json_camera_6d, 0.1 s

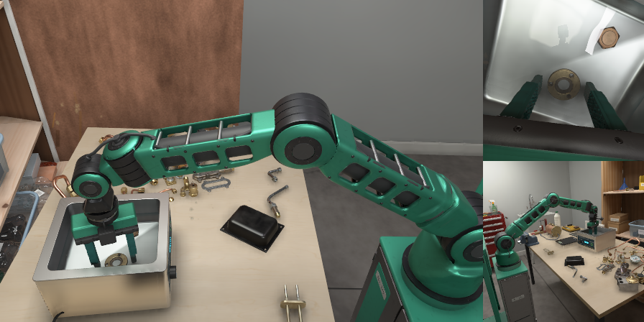R -296 244 910, -3 79 62, 94 -19 29, 69. Camera 830, 4 -79 -62
{"arm": {"position": [-0.296, 0.244, 0.910], "rotation": [-0.344, -0.589, 0.731, 0.938, -0.187, 0.291], "gripper": 0.069}}

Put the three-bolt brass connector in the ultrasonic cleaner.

{"arm": {"position": [-0.295, 0.231, 0.900], "rotation": [-0.345, -0.588, 0.731, 0.938, -0.187, 0.291], "gripper": 0.069}}
